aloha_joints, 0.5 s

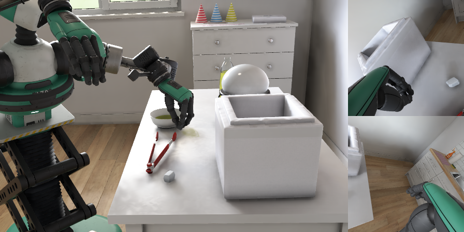R joints 134 30 -86 86 -98 90 -124, 599 -71 348, 0 0 -100, 100 0 0, 96, tips 15 -12 123, 21 106 124, 4 106 125, -13 107 122, -28 104 102. L joints 71 56 -47 120 41 -97 65, 562 239 129, 4 3 -100, -94 -33 -5, 0, tips 15 -42 124, 24 -50 125, 6 -50 125, -10 -41 62, -22 -40 56. Torso joints 132. Camera 1305 -445 524, -70 62 -34, 67 74 -4
[1.247, 0.974, -0.812, 2.099, 0.720, -1.694, 1.134, 0.00, 0.015, -0.042, 0.124, 0.024, -0.050, 0.125, 0.006, -0.050, 0.125, -0.010, -0.041, 0.062, -0.022, -0.040, 0.056, 2.347, 0.520, -1.492, 1.500, -1.702, 1.564, -2.167, 1.00, 0.015, -0.012, 0.123, 0.021, 0.106, 0.124, 0.004, 0.106, 0.125, -0.013, 0.107, 0.122, -0.028, 0.104, 0.102, 0.132]

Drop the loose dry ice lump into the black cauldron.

[1.273, 0.835, -0.880, 2.004, 0.657, -1.682, 1.096, 0.48, 0.015, -0.017, 0.124, 0.024, -0.076, 0.125, 0.006, -0.077, 0.125, -0.010, -0.041, 0.064, -0.021, -0.040, 0.058, 2.347, 0.520, -1.492, 1.500, -1.702, 1.564, -2.167, 1.00, 0.015, -0.012, 0.123, 0.021, 0.106, 0.124, 0.004, 0.106, 0.125, -0.013, 0.107, 0.122, -0.028, 0.104, 0.102, 0.132]
